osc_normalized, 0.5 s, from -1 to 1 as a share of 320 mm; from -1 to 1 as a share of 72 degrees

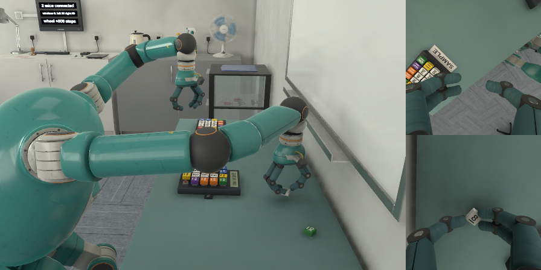R 669 -183 22, 0 0 -100, -100 -8 0, 18, tips 0 -20 129, 12 15 131, -12 15 131. L 458 247 149, 0 0 -100, -86 -51 -1, 39, tips 0 29 130, 12 -27 131, -12 -27 131. Base. Camera 273 -996 512, 18 92 -35, 98 -19 0

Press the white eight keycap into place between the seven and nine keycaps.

[-0.172, 0.124, 0.120, -0.003, 0.001, 0.504, 0.95, 0.000, -0.006, 0.005, 0.000, 0.003, 0.003, 0.000, 0.008, 0.004, 0.000, 0.000, 0.000, 0.000, 0.000, 0.000, 0.39, 0.000, 0.000, 0.000, 0.000, 0.000, 0.000, 0.000, 0.000, 0.000, 0.000, 0.000, 0.000]
